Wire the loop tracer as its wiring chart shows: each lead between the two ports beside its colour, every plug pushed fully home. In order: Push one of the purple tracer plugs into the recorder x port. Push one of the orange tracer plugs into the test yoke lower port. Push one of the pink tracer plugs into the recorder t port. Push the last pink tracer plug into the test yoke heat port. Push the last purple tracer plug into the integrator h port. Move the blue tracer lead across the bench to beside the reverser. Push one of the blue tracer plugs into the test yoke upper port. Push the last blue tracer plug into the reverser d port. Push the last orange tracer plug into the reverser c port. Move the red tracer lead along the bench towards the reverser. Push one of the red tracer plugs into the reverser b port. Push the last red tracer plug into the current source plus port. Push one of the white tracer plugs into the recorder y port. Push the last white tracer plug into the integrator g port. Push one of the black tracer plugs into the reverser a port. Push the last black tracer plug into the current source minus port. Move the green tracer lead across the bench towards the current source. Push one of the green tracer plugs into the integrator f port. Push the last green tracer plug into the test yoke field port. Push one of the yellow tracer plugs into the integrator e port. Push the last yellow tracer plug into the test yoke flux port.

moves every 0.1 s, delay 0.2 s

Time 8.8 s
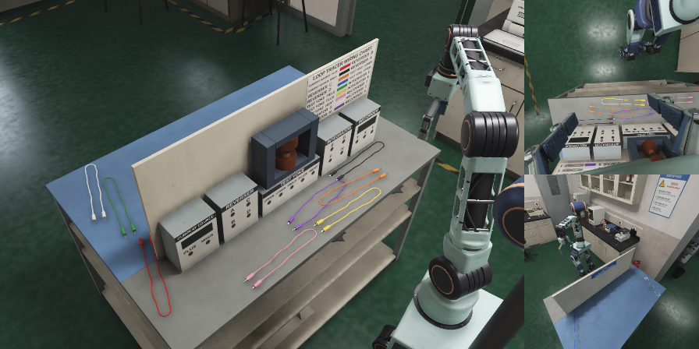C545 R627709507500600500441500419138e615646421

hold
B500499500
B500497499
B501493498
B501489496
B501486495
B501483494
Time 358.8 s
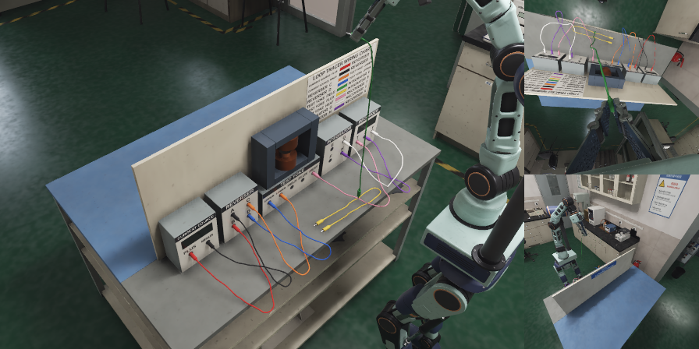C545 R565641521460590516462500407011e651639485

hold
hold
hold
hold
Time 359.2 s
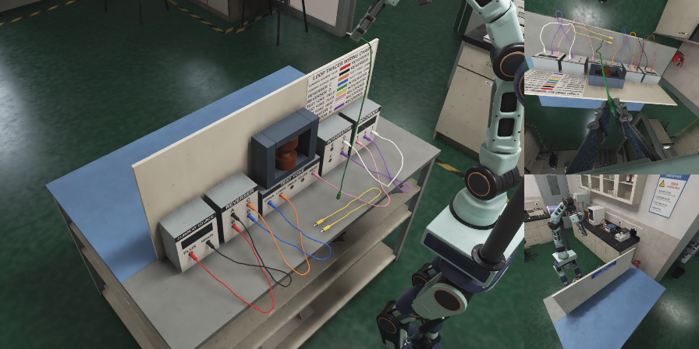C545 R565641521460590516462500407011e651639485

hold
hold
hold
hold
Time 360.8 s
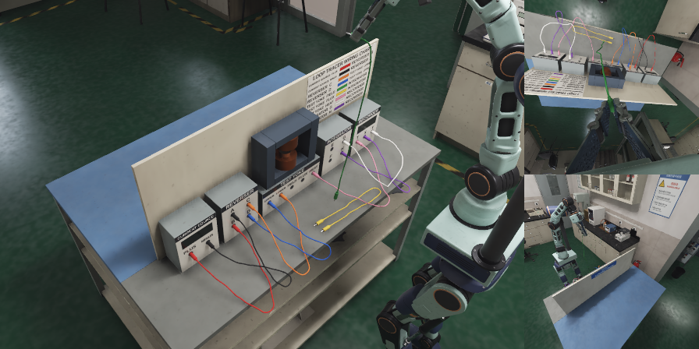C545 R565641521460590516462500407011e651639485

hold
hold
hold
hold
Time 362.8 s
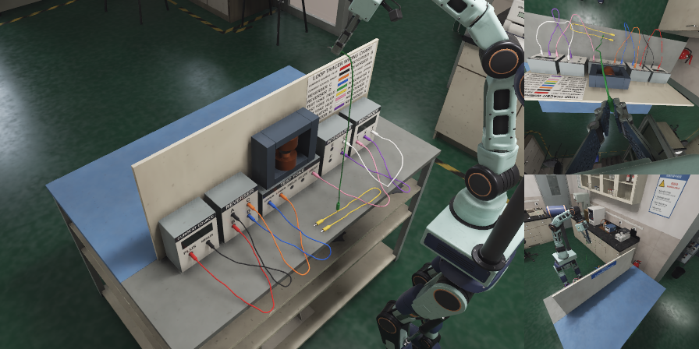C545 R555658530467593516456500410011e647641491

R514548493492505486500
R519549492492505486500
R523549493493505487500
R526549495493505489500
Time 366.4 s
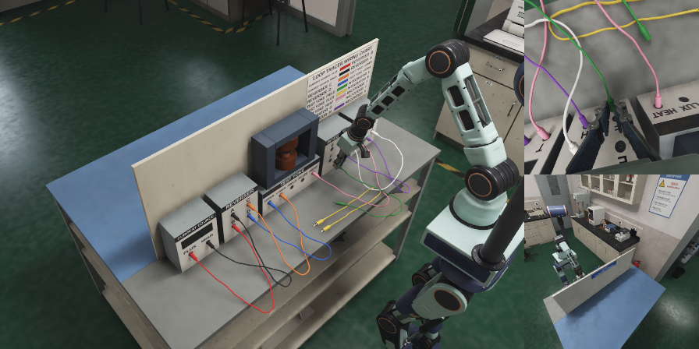C545 R577802567481596521426500433011e630662523

R493500508
R493500508
R492500509
R491500510
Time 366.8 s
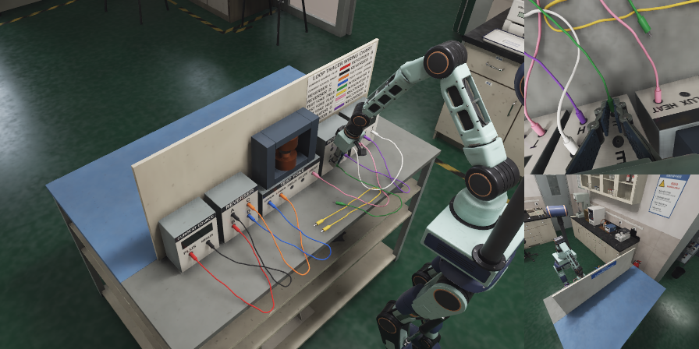C545 R575802570482596520426500433011e629664525

R490500512
R489500512
R491500510
hold
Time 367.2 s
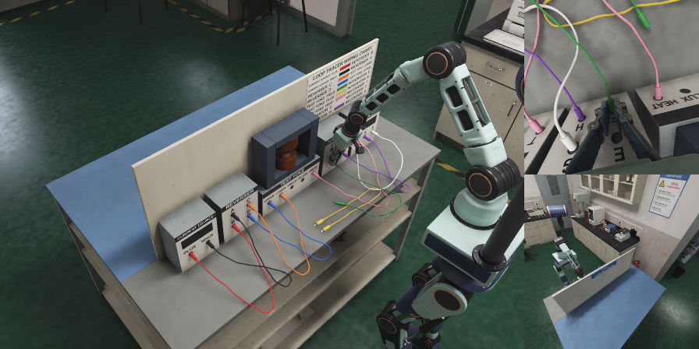C545 R574802572483597519426500433011e629665527

R494501506
R498501502
R499500501
R500500499
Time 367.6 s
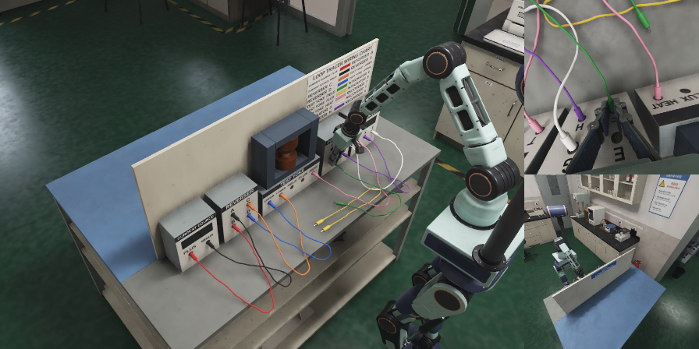C545 R574802572482597519426500433011e629665527

R501500499
hold
hold
R501500499500500500514
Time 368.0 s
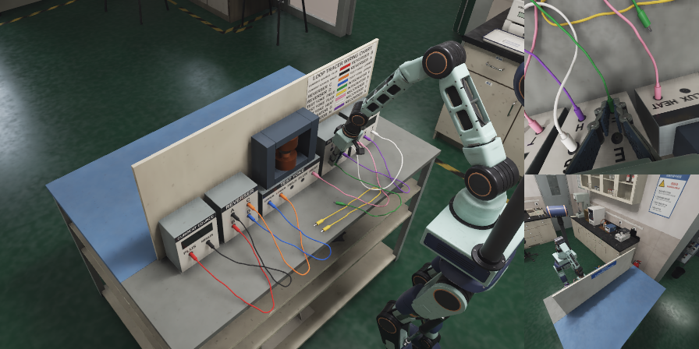C545 R574802571481596521426500433011e629664526

R501500499500500500513
R500500500
hold
R501494499
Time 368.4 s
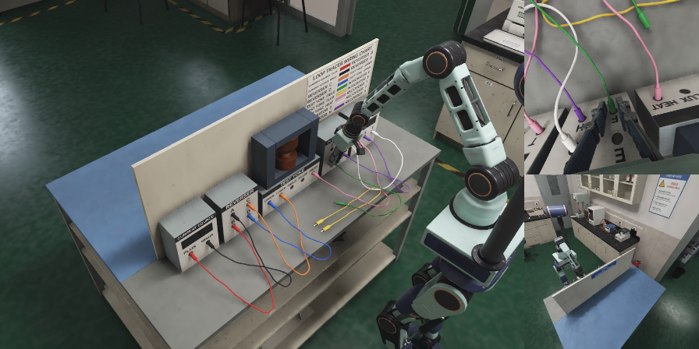C545 R574802571481596521426500433024e629664525

R503484496
R509478489500497500500
R517481480499492500500
R525488471498487499500
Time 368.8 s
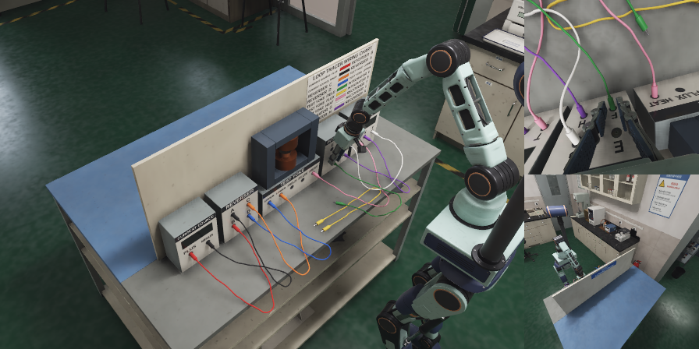C545 R575798570481596521426500433024e631662524

R529496466498482499500
R531501465498480499500
R533502468498480499500
R533502477499482499500
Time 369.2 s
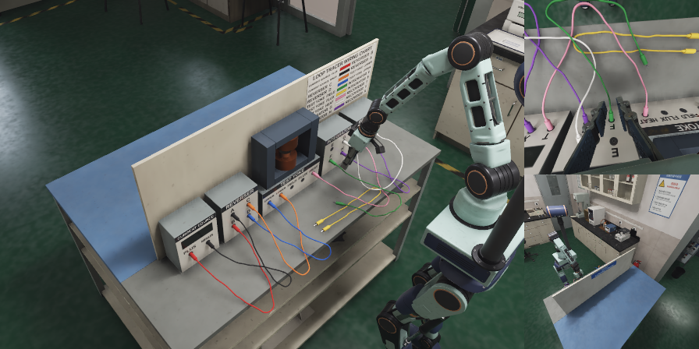C545 R586793557478597514442499418024e642655520

R532504486499485499500
R528504493500488500500
R524504497501490501500
R516503498501494500500
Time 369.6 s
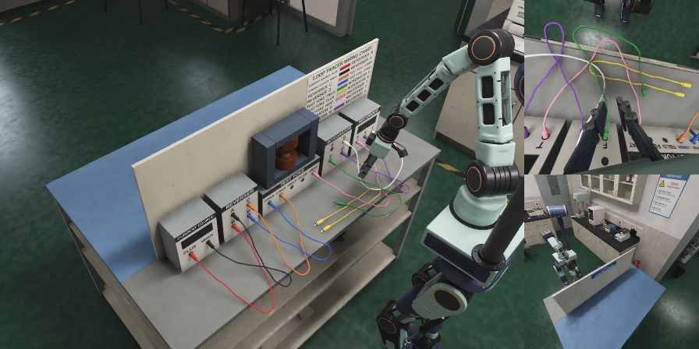C545 R598794548477597509462499407024e655652520

R507502499500498500500
hold
hold
hold
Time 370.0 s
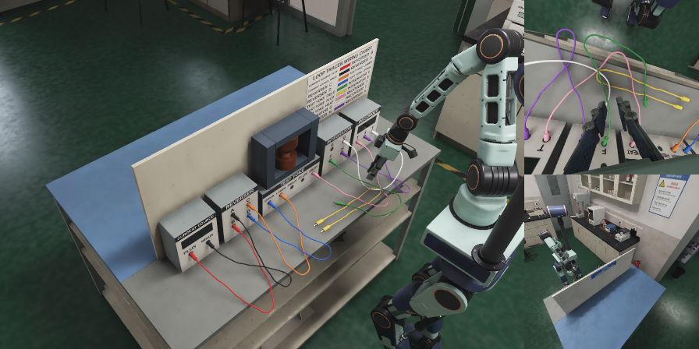C545 R605795547475596507472500404024e662652521

B500502500
B500507500
B499513500
B498520500
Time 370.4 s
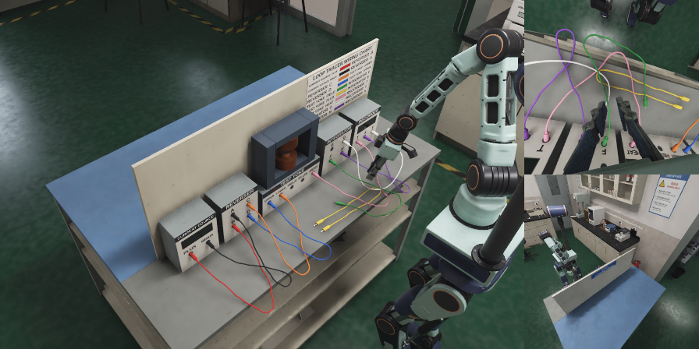C545 R605795547475597507472500404024e662652521

B498526500
B498530501
B498533501
B497534500
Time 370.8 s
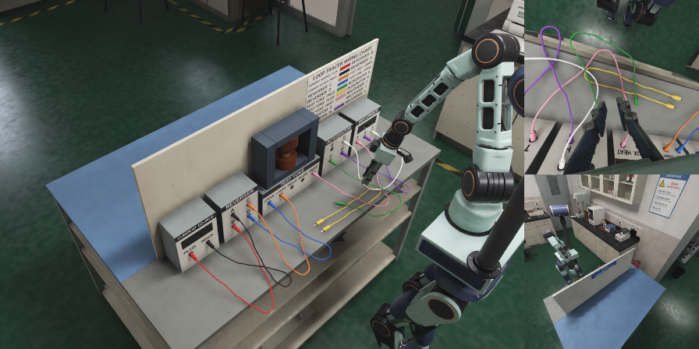C545 R599795540475597507472500404024e656652515

B497533500
B498530500
B498526501
B498522500
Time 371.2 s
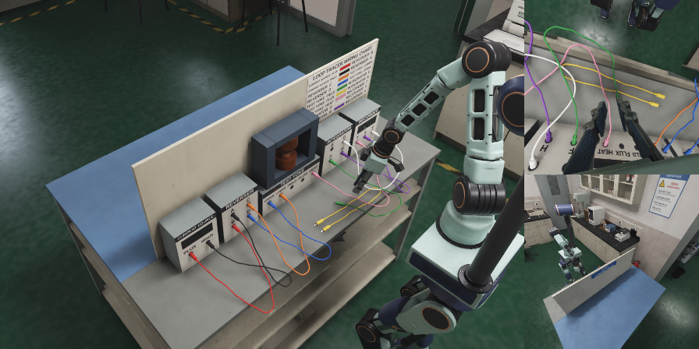C545 R589795529475597507472500404024e646652504

B499516500
B500509500
hold
hold
